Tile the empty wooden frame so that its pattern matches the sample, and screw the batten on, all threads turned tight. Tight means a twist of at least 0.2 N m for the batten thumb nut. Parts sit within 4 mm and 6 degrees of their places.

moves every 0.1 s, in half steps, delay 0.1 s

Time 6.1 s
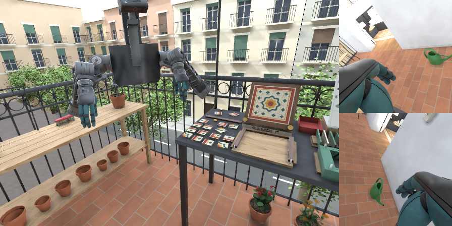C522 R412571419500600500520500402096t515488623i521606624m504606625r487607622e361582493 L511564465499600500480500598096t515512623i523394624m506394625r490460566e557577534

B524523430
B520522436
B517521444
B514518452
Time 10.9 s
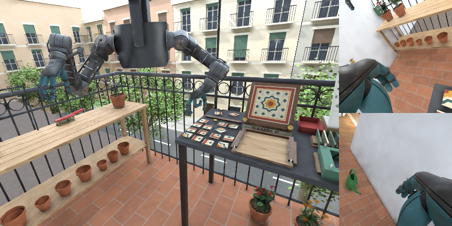C522 R387542423500600500492500400096t515488623i521606624m504606625r487607622e359553508 L539588464499600500598501517062t515491624i524415625m506415625r490460566e587543551

L581594544501570498500
L579596543501570498500
L577592539500566500500
L568586534500558500500
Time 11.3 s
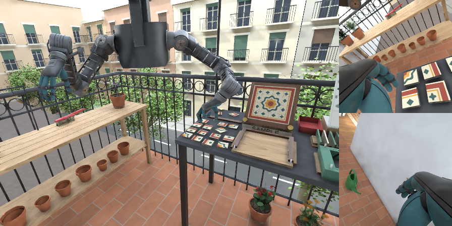C522 R387542423500600500492500400096t515488623i521606624m504606625r487607622e359553508 L556608473499600500595501469062t515492624i524415625m506415625r490460566e589540547

L555578529498548499500
L537568520499534497500
L522552514501520498500
L509528505500510500500
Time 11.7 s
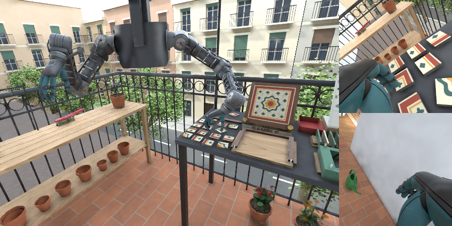C522 R387542423500600500492500400096t515488623i521606624m504606625r487607622e359553508 L564622478500600500584500446062t515492624i524415625m506415625r490460566e588542543

hold
hold
hold
L499522502501496498500
L500544504499494497500
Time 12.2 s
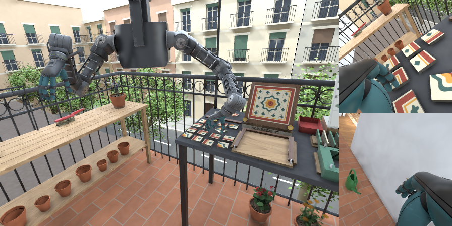C522 R387542423500600500492500400096t515488623i521606624m504606625r487607622e359553508 L565623478500600500583500445062t515492624i524415625m506415625r490460566e587543542

L498546504
L499534502
L501522498
L500514500
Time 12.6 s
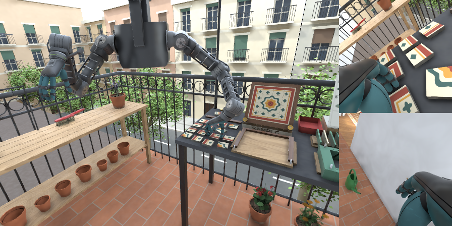C522 R387542423500600500492500400096t515488623i521606624m504606625r487607622e359553508 L565632478500600500585499447062t515492624i524415625m506415625r490460566e585546541

L500508500
hold
L499506502501500498500
hold
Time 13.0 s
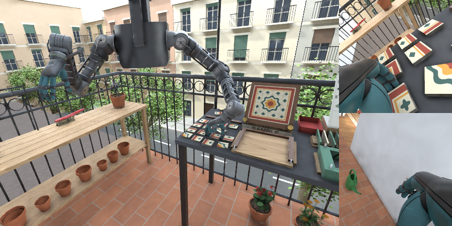C522 R387542423500600500492500400096t515488623i521606624m504606625r487607622e359553508 L565632478500600500584500447062t515492624i524414625m506415625r490460566e584546541

hold
L499504502t500499500
L499500502t500492500i499504500m500504500r500500499
Lt501480498i499510500m500509499r500500497
Lt502468494i499516498m500516497
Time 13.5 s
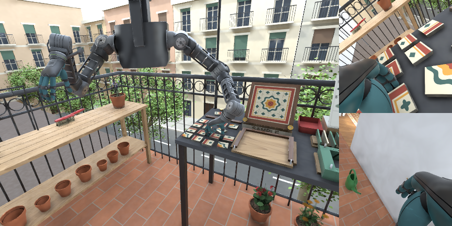C522 R387542423500600500492500400096t515488623i521606624m504606625r487607622e359553508 L565632478500600500584500447056t515487624i523417625m506417625r490460565e585546541

Lt502468491i499518497m500517496r500500497
L501498498t502469492i499520497m500519496r500500497
L500492500t502470492i499518497m499517496
L501480498t502473494i499516498m499516497r500500497
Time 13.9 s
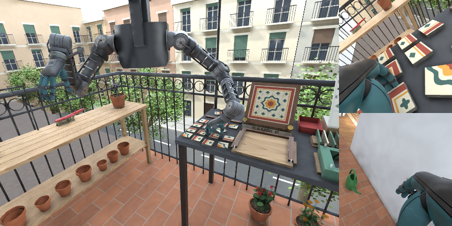C522 R387542423500600500492500400096t515488623i521606624m504606625r487607622e359553508 L565632478501600500585500447049t515484624i524420625m507420625r490460561e585546541

L504466500500496500500t502476495i499513499m500513498
L511454497500488500500t501480496i499511499m500510498r500499497
L526452494500472500500t501483497i499509499m500509498
L542456489499454502500t500486498i499508499m499508498
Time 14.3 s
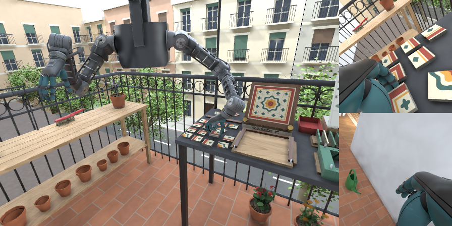C522 R387542423500600500492500400096t515488623i521606624m504606625r487607622e359553508 L567623478501600500589499455050t515484624i524420626m506420625r490459557e588542544

L563472484499432502500t500487498i499507499m500507498r500499499
L576486482500418500500t501486498
L579496479500412500500t501483497i500508499m500508498r500499499
L579498479500412500500t501481497i500509499m500509499r500499499
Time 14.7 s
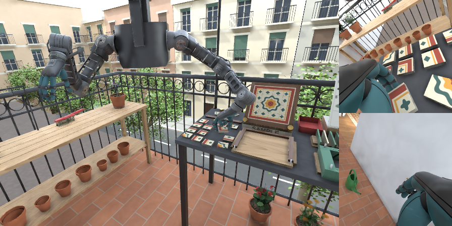C522 R387542423500600500492500400096t515488623i521606624m504606625r487607622e359553508 L579620475500600500600500500050t515485624i523420625m506420625r490458556e587541553

L581500480500410500500t501480496i499510499
L581500480498410499500m499510498
L581500480498410499500
L580500477499412497500
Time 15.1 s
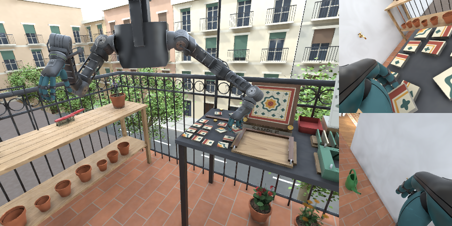C522 R387542423500600500492500400096t515488623i521606624m504606625r487607622e359553508 L596619470499600500580500560050t515485624i523420625m506420625r490457556e583544560

L580500477501412498500t501481497
L580500477501410498500e492504519
L580500477499410497500e495502513
L580500477499410497500e497502505
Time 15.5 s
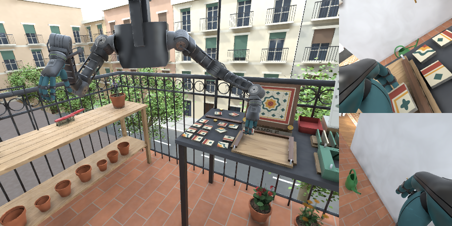C522 R387542423500600500492500400096t515488623i521606624m504606625r487607622e359553508 L613620466499600501528499596050t515485624i523420625m506420625r490457556e582545563

L579500476499410497500
L579500476499410497500
L579498476499412497500
L579498476499412497500
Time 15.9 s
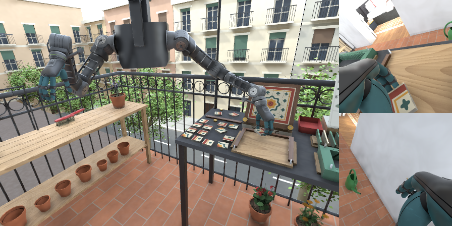C522 R387542423500600500492500400096t515488623i521606624m504606625r487607622e359553508 L630620462499600500465499594050t515485624i523420625m506420625r490457556e580548560

L570500479499420497500
L560502482499432497500
L542506486502452496500
L526508489502470496500
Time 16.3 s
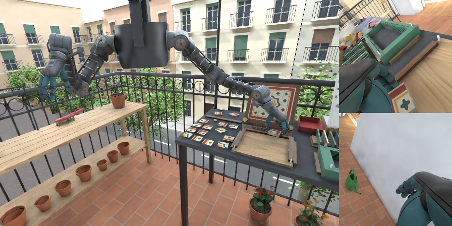C522 R387542423500600500492500400096t515488623i521606624m504606625r487607622e359553508 L643620459499600499423500563050t515485624i523420625m506420625r490457556e576555548

L513506493501486498500
hold
L501498498501500498500
L500498500501500498500
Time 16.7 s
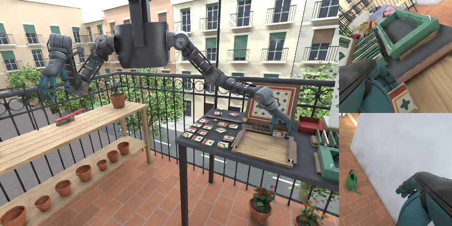C522 R387542423500600500492500400096t515488623i521606624m504606625r487607622e359553508 L646621458499600500417500556050t515485624i523420625m506420625r490457556e576556546

hold
L500502500
L501516498501500498500
L502532496
